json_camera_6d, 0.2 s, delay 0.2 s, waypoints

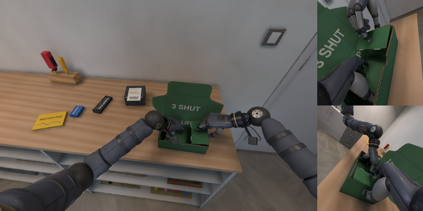R 203 126 648, -31 61 73, -91 -40 -6, 26, tips 16 18 124, 15 75 126, 6 43 74, -10 40 66, -22 39 59. L 76 158 706, 0 71 70, -81 41 -42, 73, tips 15 13 122, 15 -106 124, 7 -43 74, -10 -40 66, -21 -39 60. Base. Camera 622, 0 -71 -70
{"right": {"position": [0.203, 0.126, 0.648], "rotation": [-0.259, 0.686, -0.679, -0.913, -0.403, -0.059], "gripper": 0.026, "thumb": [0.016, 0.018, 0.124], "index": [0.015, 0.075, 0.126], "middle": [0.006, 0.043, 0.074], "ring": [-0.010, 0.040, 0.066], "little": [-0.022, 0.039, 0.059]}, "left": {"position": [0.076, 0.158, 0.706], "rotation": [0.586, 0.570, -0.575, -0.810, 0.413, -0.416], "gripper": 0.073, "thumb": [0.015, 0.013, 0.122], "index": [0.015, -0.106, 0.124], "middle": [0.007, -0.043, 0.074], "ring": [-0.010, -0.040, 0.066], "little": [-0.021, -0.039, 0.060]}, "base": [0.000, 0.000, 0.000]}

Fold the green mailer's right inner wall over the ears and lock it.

{"right": {"position": [0.201, 0.133, 0.657], "rotation": [-0.207, 0.693, -0.691, -0.963, -0.270, 0.017], "gripper": 0.023, "thumb": [0.016, 0.020, 0.124], "index": [0.015, 0.075, 0.126], "middle": [0.006, 0.043, 0.074], "ring": [-0.010, 0.040, 0.066], "little": [-0.021, 0.039, 0.059]}, "left": {"position": [0.076, 0.166, 0.713], "rotation": [0.586, 0.567, -0.579, -0.810, 0.412, -0.417], "gripper": 0.058, "thumb": [0.017, 0.008, 0.122], "index": [0.016, -0.103, 0.125], "middle": [0.007, -0.043, 0.075], "ring": [-0.010, -0.040, 0.065], "little": [-0.022, -0.039, 0.059]}, "base": [0.000, 0.000, 0.000]}
